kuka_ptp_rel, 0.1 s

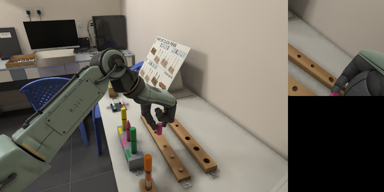R joints -58 12 104 -22 -80 31, 444 452 108, 8 3 -100, 92 39 8, 3, tips 19 41 149, 21 73 150, 8 53 81, -13 49 72. Torso joints 685. Camera 435 -18 450, -7 89 -45, 100 7 -2

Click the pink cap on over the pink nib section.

PTP_REL {A1 -1.53, A2 -0.33, A3 2.83, A4 -0.79, A5 -2.70, A6 0.26}
GRIP(0.0)
SET_middle({middle_x 0.0, middle_y 0.0, middle_z -1.3})
SET_ring({ring_x 0.0, ring_y 0.1, ring_z -1.0})
